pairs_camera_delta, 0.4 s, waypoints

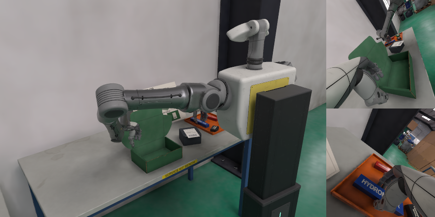R 267 92 2087, 3 92 39, 81 -25 53, 36, tips 14 24 135, 25 77 136, 7 76 136, -12 78 131. L -147 174 1487, 7 86 51, -29 50 -81, 44, tips 14 -21 134, 25 -81 135, 6 -81 135, -11 -82 131. Base. Camera 1726, -3 -92 -39

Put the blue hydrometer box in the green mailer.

R: position x=+0 y=+0 z=+0 grip=-21 thumb thumb_x=+0 thumb_y=+6 thumb_z=-1 index index_x=-1 index_y=-6 index_z=-1 middle middle_x=-1 middle_y=-5 middle_z=-1 ring ring_x=+0 ring_y=-9 ring_z=+0 | L: position x=+0 y=+0 z=+0 grip=+1 thumb thumb_x=+0 thumb_y=+0 thumb_z=+0 middle middle_x=+0 middle_y=+0 middle_z=+0 ring ring_x=+0 ring_y=+0 ring_z=+0 | base forward=+0 left=+0 turn_left=+0.0
